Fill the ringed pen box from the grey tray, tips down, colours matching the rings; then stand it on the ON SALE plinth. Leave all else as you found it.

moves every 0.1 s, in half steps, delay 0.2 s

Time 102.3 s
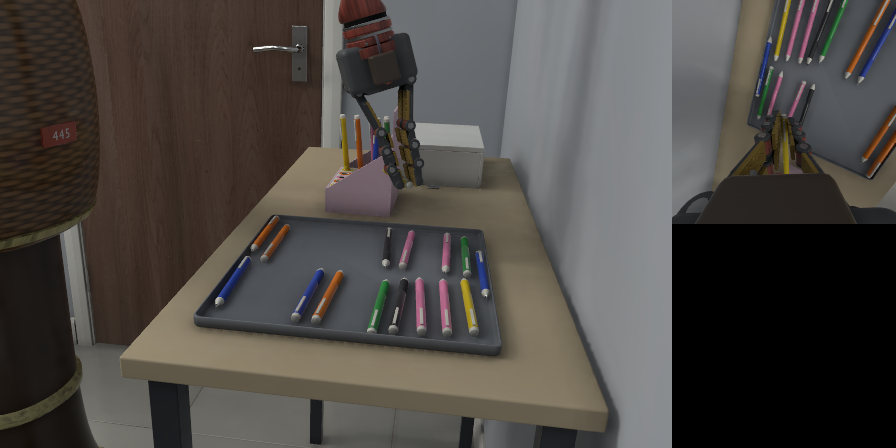C520 R525557463533594495408531476009e458396473

R476468558483464466500
R474470559482462464500
R479472556482464464500
R481476555482466464500
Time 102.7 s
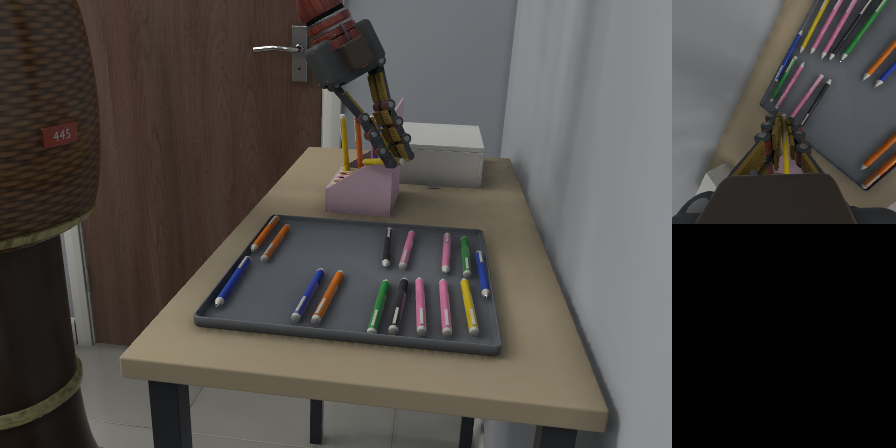C520 R521552473554584495425545451009e454393480

R484478556479466464500
R484480556478466462500
R483480554478468462500
R483482554477470460500
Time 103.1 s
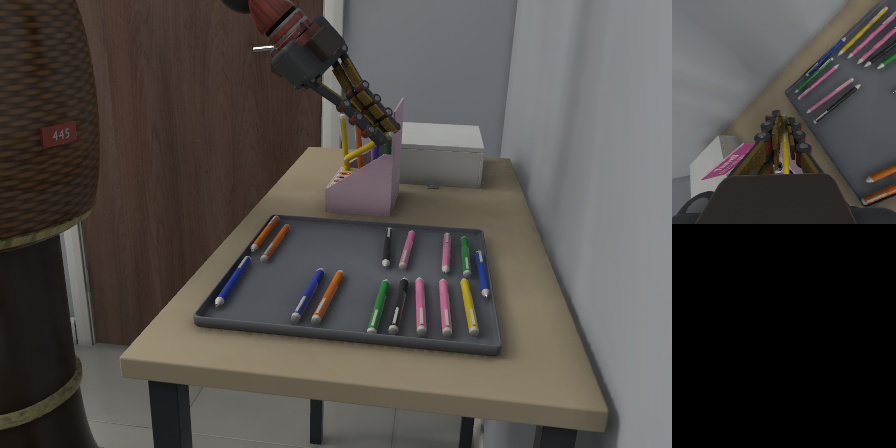C520 R517547485575566499454551428009e456398487

R486484552476470458500
R490488550476472458500
R492490549475476457500
R493492547474478455500
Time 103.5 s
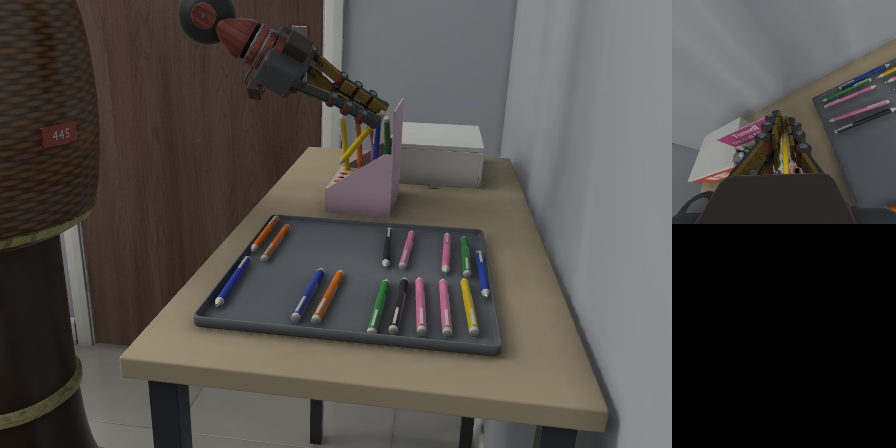C520 R515543496590543507485545412009e460412493

R495494543474482455500
R499494541473484453500
R502496539473486456500
R508498537470490459500
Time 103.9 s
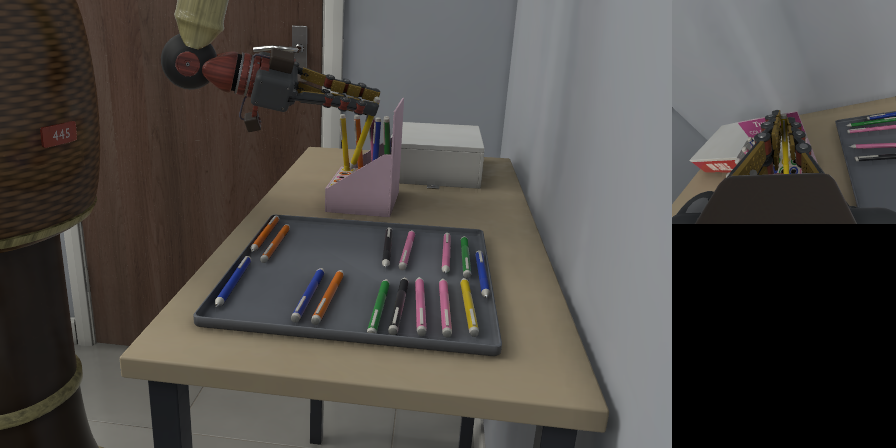C520 R514542506598515515510527404009e463431499

R514500531476492472500
R519500524486494487500
R516498514
R507496505499498498500
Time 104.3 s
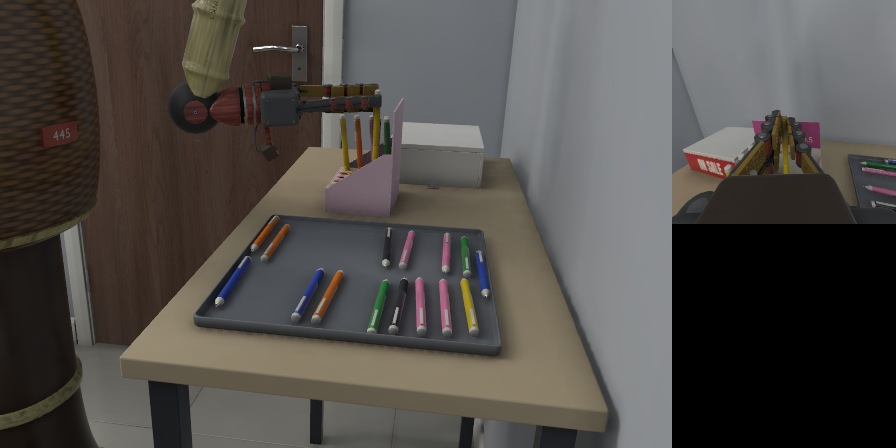C520 R516542513598494521521504402009e464443502

R500498500500500500500
hold
R497496499500500500500
R497496499
